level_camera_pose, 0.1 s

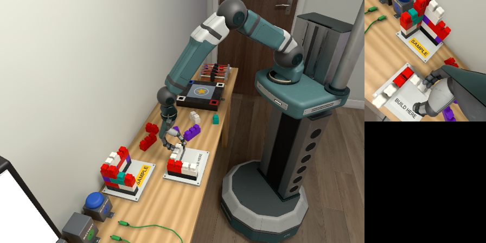R -61 724 728, 57 80 -17, -77 59 23, 52, tips 15 16 124, 22 82 125, 5 83 126. Base. Camera 845, -4 63 77, 100 6 0
R485681432557580483423559523052t500500500i500500500m500500500 B500500500

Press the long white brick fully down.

R484679440560580495420560505080t500498500i501526496m499526498
